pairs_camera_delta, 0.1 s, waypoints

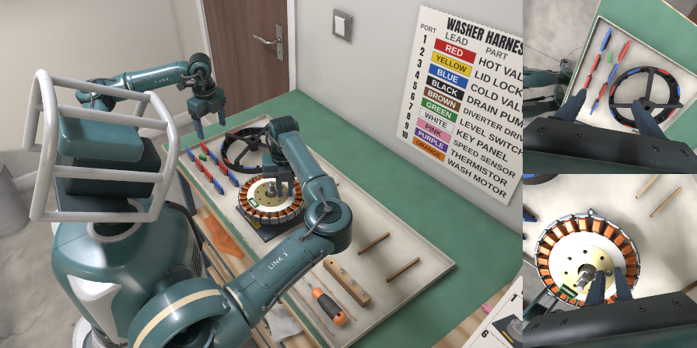R 65 48 1102, 6 74 67, 100 -5 -4, 18. L -155 -143 1252, 7 74 66, 68 -53 52, 80. Base. Camera 878, -7 -74 -67

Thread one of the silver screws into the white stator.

R: position x=+0 y=+0 z=+1 rotation rx=-0.1 ry=+0.5 rz=+0.3 grip=-18 | base forward=+0 left=+0 turn_left=+0.0
